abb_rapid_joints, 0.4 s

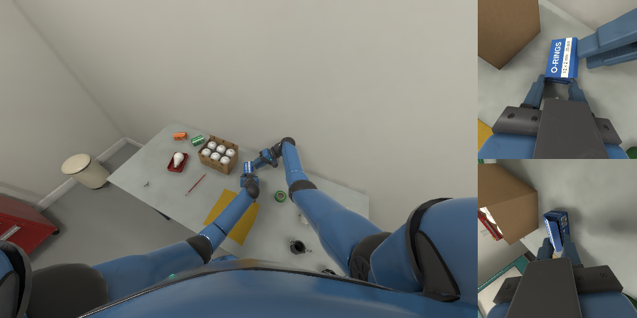R joints 9 36 45 43 -92 -9, 617 -148 61, -3 69 -72, -6 -72 -69, 27. L joints -43 16 69 -36 -50 53, 569 -102 20, 73 -6 -68, -8 -100 0, 49. Torso joints 765. Base. Camera 104 -6 832, 59 -5 -80, -9 -100 0
T_ROB_R: MoveAbsJ [9.1,36.0,45.1,42.8,-91.6,-9.1], vmax, fine, tool0;
T_ROB_R: g_MoveTo 26.7;
T_ROB_L: MoveAbsJ [-43.0,15.7,68.7,-36.1,-50.4,53.2], vmax, fine, tool0;
T_ROB_L: g_MoveTo 49.1;
Set_torso [765.1];
Set_base [0.0,0.0,0.0];

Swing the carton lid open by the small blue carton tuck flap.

T_ROB_R: MoveAbsJ [8.0,36.1,42.6,43.5,-88.7,-10.4], vmax, fine, tool0;
T_ROB_L: MoveAbsJ [-43.0,15.8,68.6,-36.1,-50.3,53.2], vmax, fine, tool0;
T_ROB_L: g_MoveTo 43.2;
Set_base [0.0,-0.2,0.0];
